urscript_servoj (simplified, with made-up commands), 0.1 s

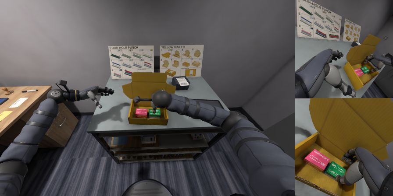R joints 62 27 -70 115 28 -97 75, 528 -58 948, 7 0 -100, 100 -5 7, 53, tips 16 12 124, 21 79 125, 4 79 125, -13 79 122, -27 77 110. L joints 29 46 -14 91 107 -65 14, 550 216 1016, -22 -86 -45, -96 27 -3, 96, tips 15 21 118, 21 -107 123, 4 -108 125, -12 -108 121, -28 -100 104. Torso joints 695. Base. Head -2 44. Camera 133 -2 1410, 72 -2 -70, -3 -100 0
right: servoj([1.0747, 0.4797, -1.2145, 2.0086, 0.4895, -1.6976, 1.3035])
right: rq_move(115)
right: set_thumb([0.016, 0.012, 0.124])
right: set_index([0.021, 0.079, 0.125])
right: set_middle([0.004, 0.079, 0.125])
right: set_ring([-0.013, 0.079, 0.122])
right: set_little([-0.027, 0.077, 0.110])
left: servoj([0.4996, 0.8095, -0.2520, 1.5891, 1.8711, -1.1318, 0.2464])
left: rq_move(0)
left: set_thumb([0.015, 0.021, 0.118])
left: set_index([0.021, -0.107, 0.123])
left: set_middle([0.004, -0.108, 0.125])
left: set_ring([-0.012, -0.108, 0.121])
left: set_little([-0.028, -0.100, 0.104])
set_torso([0.695])
set_base([0.000, 0.000, 0.0000])
set_head([-0.0341, 0.7681])

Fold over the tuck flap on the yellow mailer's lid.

right: servoj([1.1025, 0.5066, -1.2446, 2.1446, 0.3225, -1.7109, 1.3284])
right: rq_move(22)
right: set_thumb([0.016, -0.009, 0.123])
right: set_index([0.021, 0.100, 0.125])
right: set_middle([0.004, 0.101, 0.125])
right: set_ring([-0.013, 0.100, 0.122])
right: set_little([-0.028, 0.100, 0.104])
left: servoj([0.6522, 0.6845, -0.3301, 1.4003, 1.8365, -1.1337, 0.2894])
left: set_thumb([0.015, 0.014, 0.122])
left: set_index([0.021, -0.096, 0.125])
left: set_middle([0.004, -0.096, 0.125])
left: set_ring([-0.013, -0.096, 0.122])
left: set_little([-0.028, -0.093, 0.108])
set_base([0.000, 0.000, -0.0002])
